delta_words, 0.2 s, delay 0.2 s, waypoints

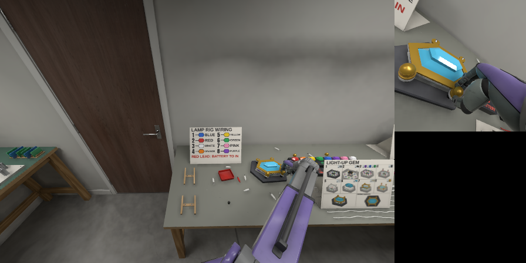R 611 766 597, 0 100 0, 13 0 99, 18, tips 15 31 121, 24 63 123, 6 64 123, -8 31 76, -18 31 68. Base. Camera 1703, 0 57 82, 100 0 0

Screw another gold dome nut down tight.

R left 1 up 1 cw 50 close 15t502515496i499493498m499492497r500498494l502500495 B500500499
